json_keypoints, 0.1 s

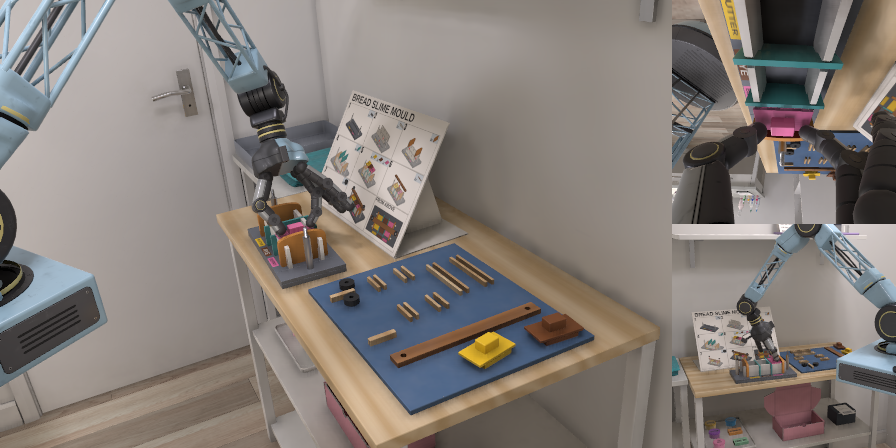R 671 -44 98, -24 -37 -90, 83 -55 1, 43, tips 0 -35 175, 30 116 164, 0 31 178, -30 114 165. Camera -215 -858 633, 71 57 -42, 58 -81 -11
{"arm": {"points": [699.7, 1.1, 205.6, 644.7, -26.3, 97.8, 697.4, -61.0, 98.3], "thumb": [0.0, -35.3, 175.3], "index": [30.3, 115.5, 164.5], "middle": [0.0, 31.0, 177.8], "ring": [-30.3, 113.7, 165.4]}}

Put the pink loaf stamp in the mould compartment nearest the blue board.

{"arm": {"points": [699.0, -4.4, 226.5, 643.8, -31.6, 118.6, 697.1, -66.8, 119.1], "thumb": [0.0, -35.3, 176.3], "index": [30.3, 123.2, 157.7], "middle": [0.0, 31.7, 177.8], "ring": [-30.3, 123.7, 158.4]}}
